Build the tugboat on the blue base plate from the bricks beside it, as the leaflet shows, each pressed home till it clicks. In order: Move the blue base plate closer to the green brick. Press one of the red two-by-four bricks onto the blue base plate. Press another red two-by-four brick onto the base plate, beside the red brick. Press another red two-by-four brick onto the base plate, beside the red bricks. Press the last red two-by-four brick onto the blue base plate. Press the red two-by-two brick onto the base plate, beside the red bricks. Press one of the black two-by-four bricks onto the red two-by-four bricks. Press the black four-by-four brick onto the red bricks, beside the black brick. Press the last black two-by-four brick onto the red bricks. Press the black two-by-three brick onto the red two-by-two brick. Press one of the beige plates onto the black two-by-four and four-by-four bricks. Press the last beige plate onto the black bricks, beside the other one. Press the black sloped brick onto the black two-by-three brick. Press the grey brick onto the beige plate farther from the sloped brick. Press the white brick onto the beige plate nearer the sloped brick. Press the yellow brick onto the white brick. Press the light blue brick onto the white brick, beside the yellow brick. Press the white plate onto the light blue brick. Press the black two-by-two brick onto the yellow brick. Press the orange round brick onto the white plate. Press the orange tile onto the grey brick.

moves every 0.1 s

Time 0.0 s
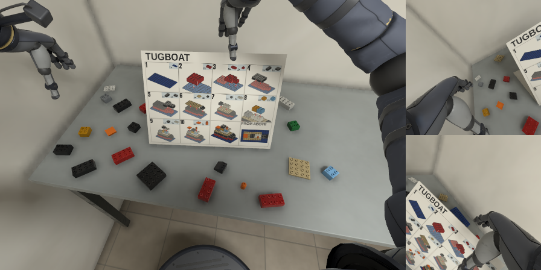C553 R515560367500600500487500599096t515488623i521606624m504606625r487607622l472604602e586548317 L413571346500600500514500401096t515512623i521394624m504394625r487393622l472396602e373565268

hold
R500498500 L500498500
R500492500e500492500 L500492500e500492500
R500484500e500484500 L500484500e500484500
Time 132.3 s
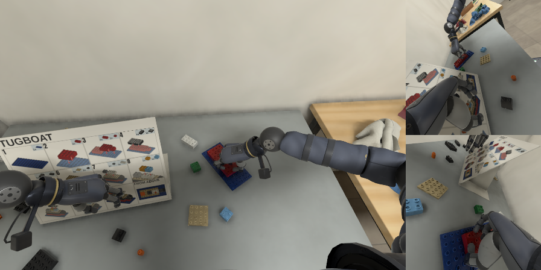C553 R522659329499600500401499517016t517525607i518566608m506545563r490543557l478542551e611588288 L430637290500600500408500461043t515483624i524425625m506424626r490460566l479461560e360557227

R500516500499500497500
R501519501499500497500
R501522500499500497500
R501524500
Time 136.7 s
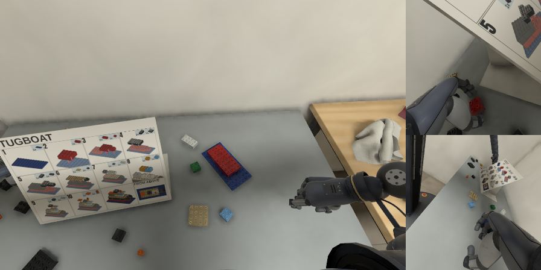C553 R572637288500600500401500514022t517521606i517572607m506543574r490540566l479539559e635537244 L348660322501600503455503411049t515485624i524421625m506421626r490460566l479461560e364569242

Li500505500
Lt500495500m500505500
Lt500496500i500505500m500504500
Lt500496500i500504500m500504500
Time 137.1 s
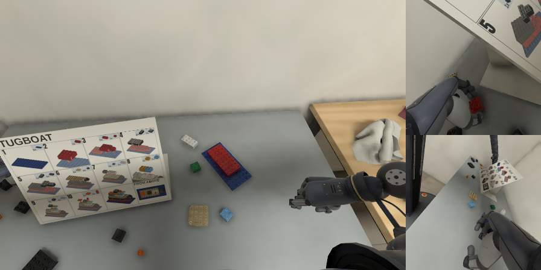C553 R572637288500600500401500514022t517521606i517572607m506543574r490540566l479539559e636537244 L348660321501600503455503411037t515479624i524427625m506427625r490460566l479461560e364569242

Li500504500m500505500
Lt500496500i500504500m500505500
Lt500496500i500504500m500504500
Lt500496500i500504500m500505500
Lt499500500i500499500m501500500
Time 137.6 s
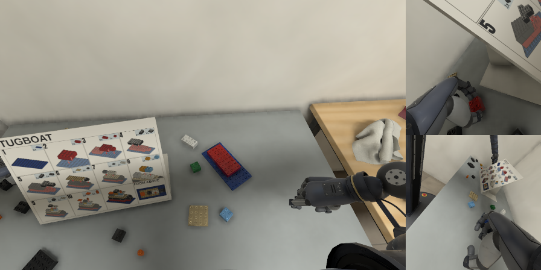C553 R572637288500600500401500514022t517521606i517572607m506543574r490540566l479539559e635537244 L348660321501600503455503411029t515476625i524432625m506432625r490460566l479461560e364569242

Lt501489497i499504499m500505498r500500499l500499499
Lt502478493i499509497m500509496r500500497l501500497
Lt503470490i498514496m499514494
Lt502472490i498514496r500500497l501500497
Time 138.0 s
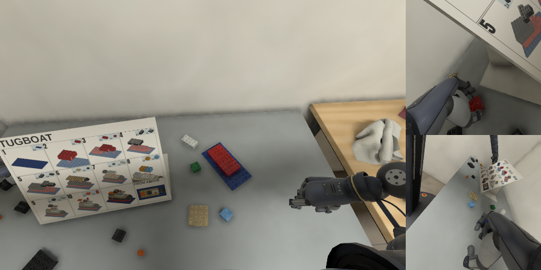C553 R572637288500600500401500514022t517521606i517572607m506543574r490540566l479539559e636537244 L348660321501600503455503411026t516474624i524432625m506433625r490460564l479461557e364569242

Li498515496m499515494r500500497l501500497
hold
L500499500r500500497l500500498
L500492500r500499497l500500498
